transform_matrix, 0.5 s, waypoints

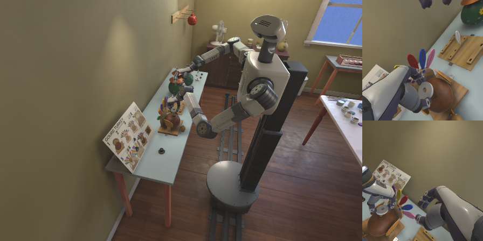R 540 -269 1008, 22 41 -88, 91 25 34, 22, tips 15 28 124, 24 65 125, 6 66 125, -10 40 66, -21 39 59. L 546 -110 875, 0 1 -100, -91 42 0, 41, tips 15 -19 124, 24 -76 125, 6 -75 125, -10 -43 56, -22 -42 51. Base. Camera 349 1047 1708, 9 -77 -63, -99 -15 4
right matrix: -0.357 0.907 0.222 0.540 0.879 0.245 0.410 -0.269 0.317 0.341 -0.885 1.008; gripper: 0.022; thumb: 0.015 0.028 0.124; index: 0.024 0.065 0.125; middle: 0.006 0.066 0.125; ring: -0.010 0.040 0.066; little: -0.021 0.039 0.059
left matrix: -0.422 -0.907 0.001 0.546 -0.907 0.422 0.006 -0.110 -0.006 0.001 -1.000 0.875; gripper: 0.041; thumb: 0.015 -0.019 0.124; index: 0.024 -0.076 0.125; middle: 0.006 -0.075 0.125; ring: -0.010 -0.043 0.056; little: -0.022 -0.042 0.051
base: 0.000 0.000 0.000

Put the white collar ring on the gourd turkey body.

right matrix: -0.359 0.907 0.222 0.540 0.879 0.247 0.409 -0.270 0.316 0.341 -0.885 1.008; gripper: 0.023
left matrix: -0.422 -0.906 0.003 0.545 -0.906 0.422 0.018 -0.108 -0.017 0.005 -1.000 0.854; gripper: 0.026; thumb: 0.016 -0.030 0.122; index: 0.023 -0.072 0.125; middle: 0.006 -0.068 0.123; ring: -0.011 -0.044 0.056
base: 0.000 0.001 0.001
